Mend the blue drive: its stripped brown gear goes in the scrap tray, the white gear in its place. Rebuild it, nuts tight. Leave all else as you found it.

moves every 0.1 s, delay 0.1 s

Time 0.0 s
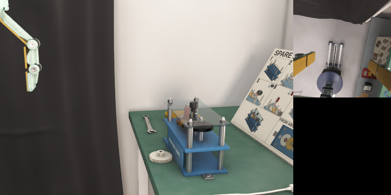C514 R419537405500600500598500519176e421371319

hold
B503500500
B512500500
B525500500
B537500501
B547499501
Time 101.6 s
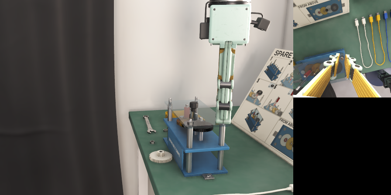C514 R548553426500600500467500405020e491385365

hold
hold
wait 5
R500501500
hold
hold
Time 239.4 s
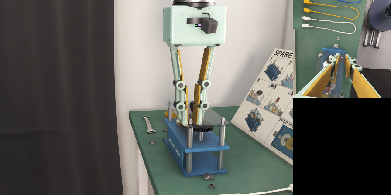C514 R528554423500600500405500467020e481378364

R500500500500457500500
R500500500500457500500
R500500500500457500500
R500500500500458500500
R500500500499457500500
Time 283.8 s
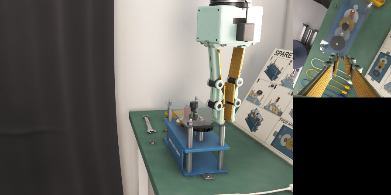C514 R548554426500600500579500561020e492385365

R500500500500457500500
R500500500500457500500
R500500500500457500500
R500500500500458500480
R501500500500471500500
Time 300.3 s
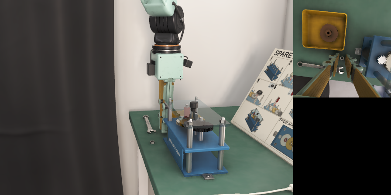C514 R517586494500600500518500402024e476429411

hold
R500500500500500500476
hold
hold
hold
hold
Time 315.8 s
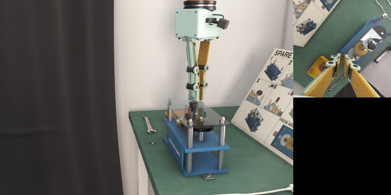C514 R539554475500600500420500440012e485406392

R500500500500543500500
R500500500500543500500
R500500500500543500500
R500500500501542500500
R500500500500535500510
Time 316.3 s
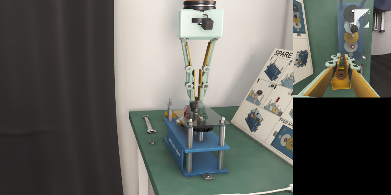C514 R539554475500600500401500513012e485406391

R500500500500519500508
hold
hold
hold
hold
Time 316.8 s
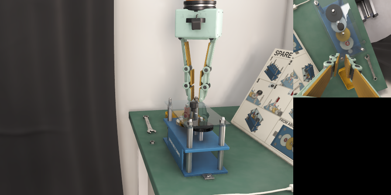C514 R539554475500600500407500537020e485406391

R500500500500492500500
R500500500500476500500
R500500500500463500500
R500500500500457500500
R500500500500456500500
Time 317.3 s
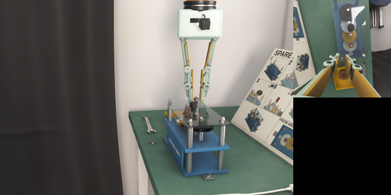C514 R539554475500600500400500493020e485406391

R500500500500457500500
R500500500500457500500
R500500500500457500500
R500500500500457500500
R500500500500457500500
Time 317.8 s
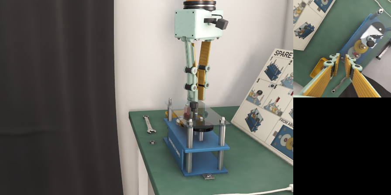C514 R539554475500600500435500424020e485406391

R500500500500457500500
R500500500500458500500
R500500500499458500500
R500500500499457500500
R500500500500457500500
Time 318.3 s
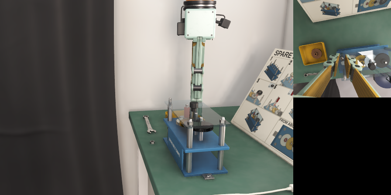C514 R539554475500600500506500400020e485406392

R500499500500457500500
R500499500500457500500
R500501500500457500500
R500501500500457500500
R500500500500457500500
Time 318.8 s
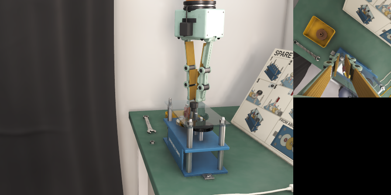C514 R539554475500600500575500434020e485406391

R500500500500457500500
R500500499500457500500
R500500500500457500500
R500500500500457500500
R500500500500457500500
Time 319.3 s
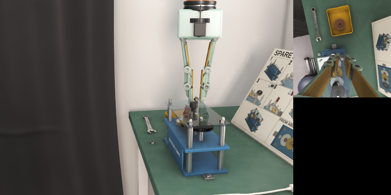C514 R539554475500600500600500506020e485406391

R500500500500458500500
R500500500500457500500
R500500500499457500500
R500500500500457500500
R500500500500458500500
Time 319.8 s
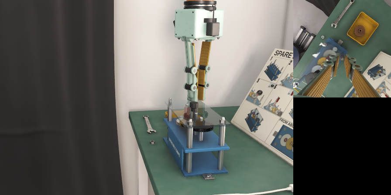C514 R539554475500600500567500574020e485406391

R500499500500457500500
R500500500500457500500
R500500500500457500500
R500500500500458500480
R500500500500471500500
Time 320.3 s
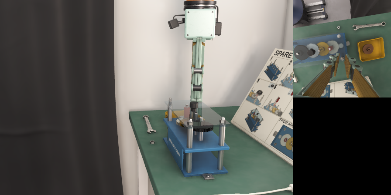C514 R539554475500600500496500600020e485406391

R500500500500488500500
hold
R500500500
hold
hold
R500500500500517500500
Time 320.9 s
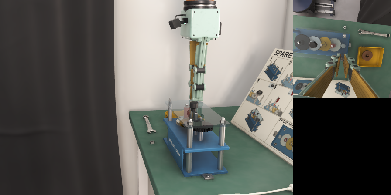C514 R539554475500600500486500599012e485406392

R500500500500535500500
R500500500500543500500
R500500500500543500500
R500500500500543500500
R500500500500543500500
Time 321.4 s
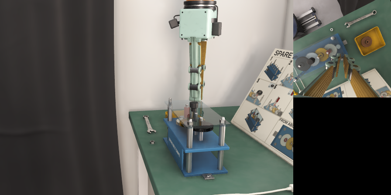C514 R539554475500600500553500585012e485406391

R500500500500543500500
R500500500500543500500
R500500500500543500500
R500500500500543500500
R500500500500543500500
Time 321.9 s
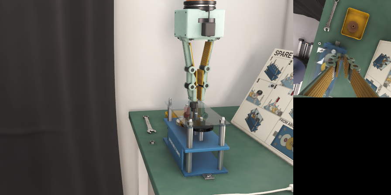C514 R539554475500600500597500523012e485406391

R500500500500543500500
R500500500500543500500
R500500500500543500500
R500500500500543500500
R500500500500543500500
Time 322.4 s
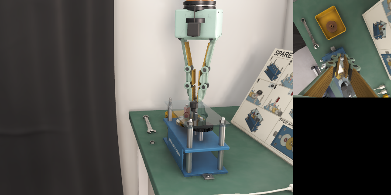C514 R539554475500600500585500447012e485406392

R500500500500542500500
R500500500500542500500
R500500500500543500500
R500500500500543500500
R500500500501543500500
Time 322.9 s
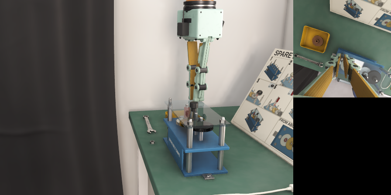C514 R539554475500600499524499403012e485407392

R500500500501543500500
R500500500500543500500
R500500500500543500500
R500500500500543500500
R500500500500543500500
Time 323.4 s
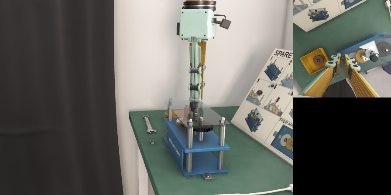C514 R539554475500600500449500414012e485406392

R500500500500543500500
R500500500500543500500
R500500500501543500500
R500500500500543500500
R500500500500543500500
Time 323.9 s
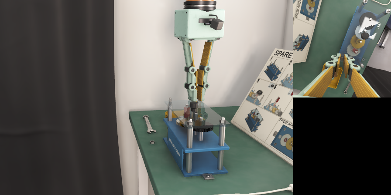C514 R539554475500600500403500475012e485406392

R500500500500543500500
R500500500501542500500
R500500500500535500510
R500500500500519500508
hold
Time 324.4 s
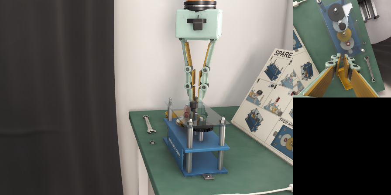C514 R539554475500600500407500537016e485406392

hold
R500500500500491500500
R500500500500476500500
R500500500500463500500
R500500500500458500500
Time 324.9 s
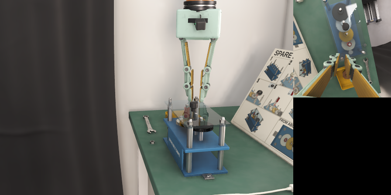C514 R539554475500600500400500509020e485406391

R500500500500457500500
R500500500500457500500
R500500500500457500500
R500500500500458500500
R500500500500458500500
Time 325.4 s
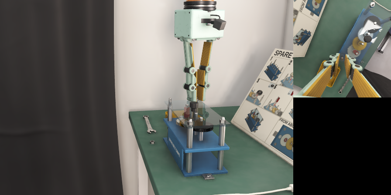C514 R539554475500600500423500437020e485406391

R500500500500458500500
R500500500500458500500
R500500500500458500500
R500500500500458500500
R500500500500458500500
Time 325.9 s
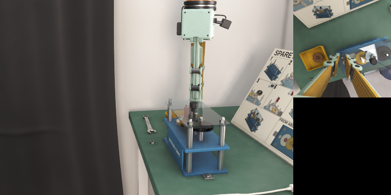C514 R539554475500600500488500401020e485406391

R500500500500458500500
R500500500500458500500
R500500500500458500500
R500500500500457499500
R500500500500457499500
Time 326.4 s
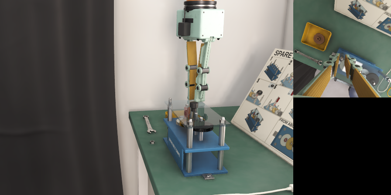C514 R539554475500600500560500420020e485406391

R500500500500458500500
R500500500499458500500
R500501500499458500500
R499500500500458500500
R500500500500458500500
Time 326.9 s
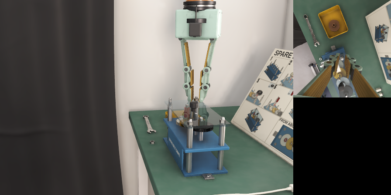C514 R539554475500600500599500484020e485406392

R500500500500457500500
R500500500500457500500
R500500500500458500500
R500500500500462500480
R500500500500477500500
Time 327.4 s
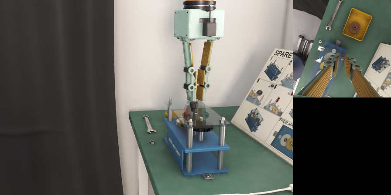C514 R539554475500600500583500556019e485406392

R500500500500492500500
hold
hold
hold
R500500500500517500500
R500500500500535500500
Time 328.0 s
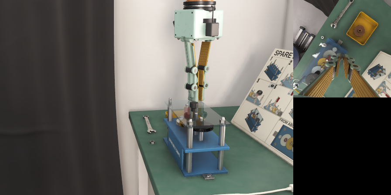C514 R539554475500600500583500555012e485406392

R500500500500543500500
R500500500500543500500
R500500499500543500500
R500500499500543500500
R500500499500543500500
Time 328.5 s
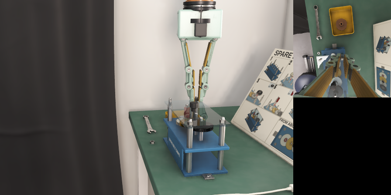C514 R539554475500600500598500480012e485406392

R500500500500543500500
R500500500500543500500
R500500500500543500500
R500500499500543500500
R500499499501543500500
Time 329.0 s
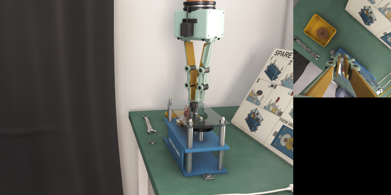C514 R539554475500600499556499417012e485407392

R500499500501543500500
R500500500500543500500
R500500500500543501500
R500499500500543500500
R500499500500543500500
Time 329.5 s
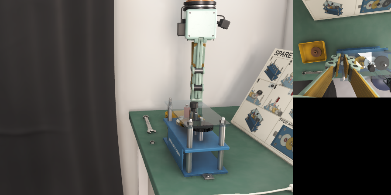C514 R539554475500600500481500402012e485407392

R500500500500543500500
R500500500501543500500
R500500500501543500500
R500500500500542500500
R500500500500543500500
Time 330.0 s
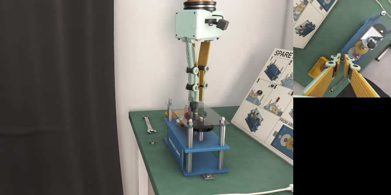C514 R539554475500600500418500443012e485406392

R500500500500543500500
R500500500500543500500
R500500500500542500500
R500500500500530500500
R500500500500514500500
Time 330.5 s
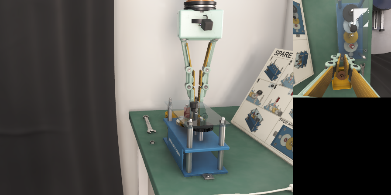C514 R539554475500600500400500510013e485406392

hold
hold
R500500500500500500511
hold
hold
hold
